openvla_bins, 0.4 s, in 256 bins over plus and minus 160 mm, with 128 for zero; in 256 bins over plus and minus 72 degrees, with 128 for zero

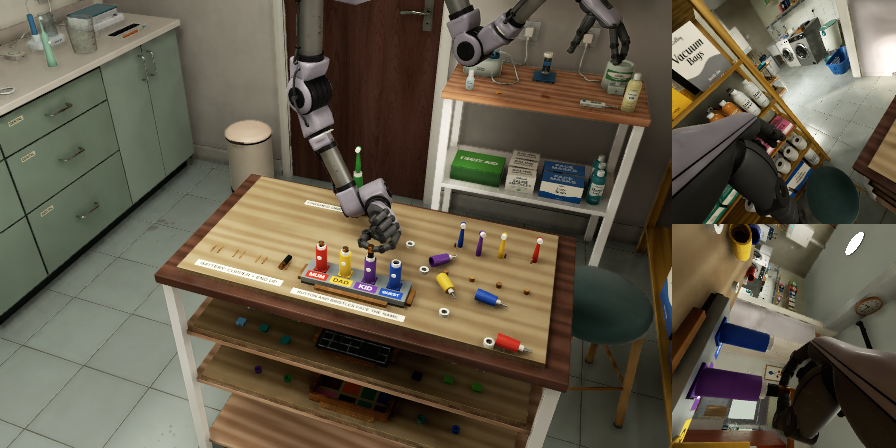R 76 58 1331, -57 60 -56, 72 4 -69, 1, tips 15 34 108, 22 56 109, 5 45 62, -12 43 56, -28 40 51. L 647 -425 1452, 0 82 58, -75 -38 54, 96, tips 15 12 123, 26 -105 124, 5 -106 125, -16 -106 122, -40 -102 103. Base. Camera 953, 0 -82 -58

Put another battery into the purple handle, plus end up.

128 134 133 128 128 128 1 128 128 128 128 128 128 128 128 128 128 128 128 128 128 128 128 128 128 128 128 128 255 128 128 128 128 128 128 128 128 128 128 128 128 128 128 128 128 128 128
